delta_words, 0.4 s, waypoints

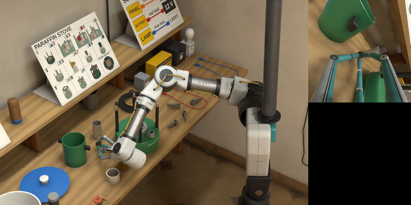R -220 1489 1678, -57 40 72, 55 -45 70, 4, tips 0 -7 199, 8 5 199, -7 4 199. Base. Camera 1534, 1 59 80, 100 -2 0

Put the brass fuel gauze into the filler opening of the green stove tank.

R right 6 up 11 tipnear 2 cw 1 close 4t500509497i487492495m513492495 B500500500
